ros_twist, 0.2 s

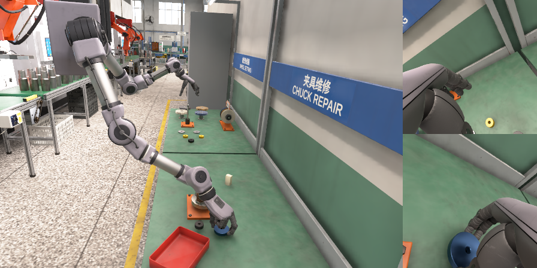R 473 -498 25, 0 1 -100, 72 -69 0, 50, tips 14 15 124, 23 80 125, 5 80 125, -12 43 55, -28 40 51. L 592 425 351, 0 0 -100, -100 0 0, 96, tips 15 12 123, 26 -105 124, 5 -106 125, -16 -106 122, -40 -102 103. Base. Camera 124 -1228 685, 31 89 -34, 95 -31 4

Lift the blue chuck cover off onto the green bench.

right_twist: {linear: {x: 0.000, y: 0.000, z: -0.035}, angular: {x: 0.01, y: 0.00, z: -0.03}}
right_gripper: {position: 0.036}
right_thumb: {thumb_x: -0.003, thumb_y: -0.064, thumb_z: 0.015}
right_index: {index_x: 0.005, index_y: 0.032, index_z: 0.007}
right_middle: {middle_x: 0.000, middle_y: 0.037, middle_z: 0.010}
right_ring: {ring_x: 0.000, ring_y: 0.000, ring_z: 0.000}
right_little: {little_x: -0.001, little_y: 0.005, little_z: 0.000}
left_twist: {linear: {x: 0.000, y: 0.000, z: 0.000}, angular: {x: 0.00, y: 0.00, z: 0.00}}
left_gripper: {position: 0.096}
left_thumb: {thumb_x: 0.000, thumb_y: 0.000, thumb_z: 0.000}
left_index: {index_x: 0.000, index_y: 0.000, index_z: 0.000}
left_middle: {middle_x: 0.000, middle_y: 0.000, middle_z: 0.000}
left_ring: {ring_x: 0.000, ring_y: 0.000, ring_z: 0.000}
left_little: {little_x: 0.000, little_y: 0.000, little_z: 0.000}
cmd_vel: {linear: {x: 0.000, y: 0.000}, angular: {z: 0.00}}
